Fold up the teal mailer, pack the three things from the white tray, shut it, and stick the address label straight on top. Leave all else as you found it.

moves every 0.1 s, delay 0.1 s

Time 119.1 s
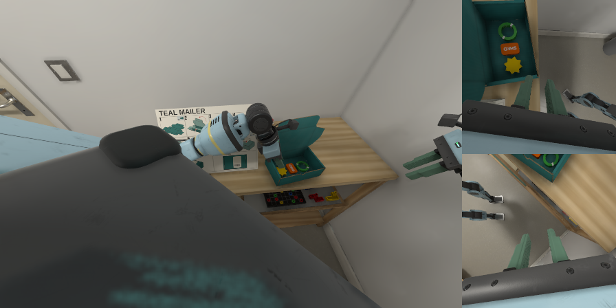C548 R633597320472595514547501588031e605554249 L550617343550586492488498401024e454601335 E540549

hold
hold
hold
B501498503
B502494508
B504490515
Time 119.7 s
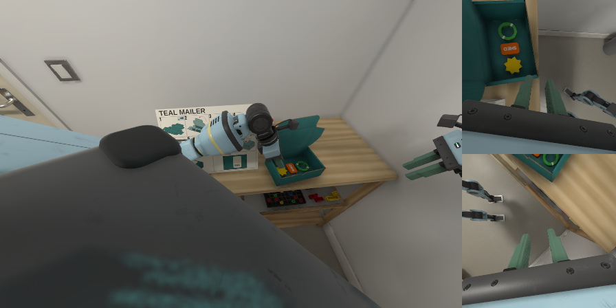C548 R633597320472595514547500588031e605554249 L550617343550586492488498401024e454601334 E540549

R501500499 B505486522
B507482528
B509478534
B510475539
B511472544
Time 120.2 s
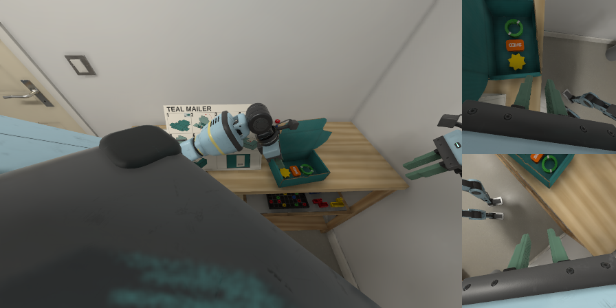C548 R633597320473595514547500588031e607555249 L550617343550586492488498401024e454601334 E540549

B512469548
B514467552
B515465555
B515464556
B515463558
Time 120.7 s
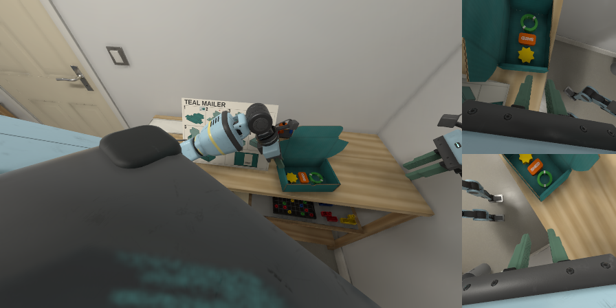C548 R633597320472595514547500588031e605555249 L550617343550586492488498401024e454601335 E540549

B516463559
B516463559
B515463558
B515464557
B514465554
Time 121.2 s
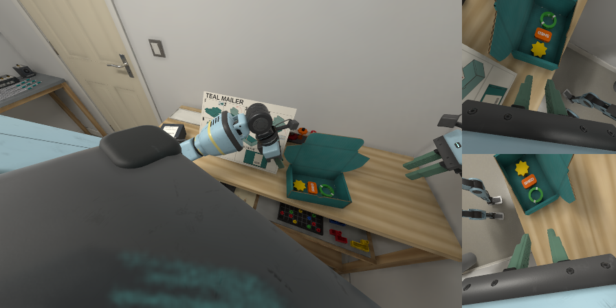C548 R633597320472595514547501588031e607555250 L550617343550586492488498401024e453601333 E540549

B514467552
B512470547
B511473543
B510475539
B509479533
